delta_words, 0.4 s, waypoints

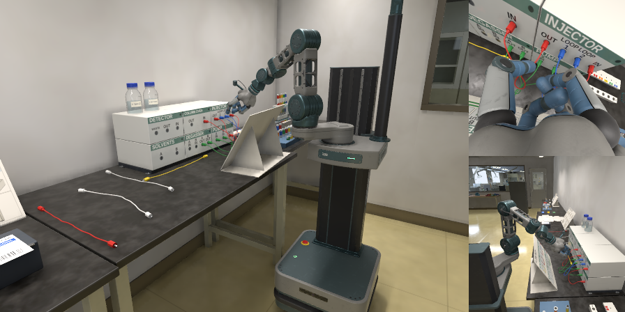R -6 228 1581, -61 72 34, 69 26 67, 10, tips 0 -41 157, 4 0 151, 0 -13 138, 23 0 98. Base. Camera 1250, -1 29 96, 100 2 0

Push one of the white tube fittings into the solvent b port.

R right 2 cw 1 open 7t500500500i486500489m500507506r500500500 B500500500
